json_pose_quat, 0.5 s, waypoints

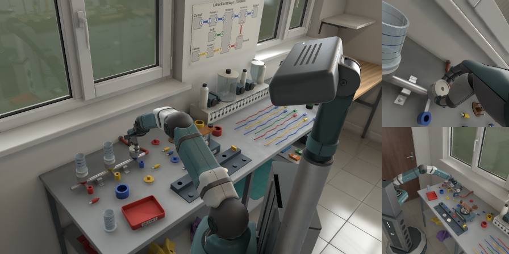R 522 -587 101, 0 0 -100, 60 -80 0, 42, tips 14 18 124, 22 76 125, 4 76 125. Base. Camera 115 641 1025, 9 -85 -53, -99 -14 5
{"arm": {"position": [0.522, -0.587, 0.101], "rotation": [0.001, 0.948, 0.318, 0.000], "gripper": 0.042, "thumb": [0.014, 0.018, 0.124], "index": [0.022, 0.076, 0.125], "middle": [0.004, 0.076, 0.125]}, "base": [0.000, 0.000, 0.000]}

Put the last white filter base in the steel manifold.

{"arm": {"rotation": [0.000, 0.948, 0.318, -0.001], "gripper": 0.056, "thumb": [0.015, 0.010, 0.124], "index": [0.022, 0.084, 0.126], "middle": [0.004, 0.084, 0.125]}}
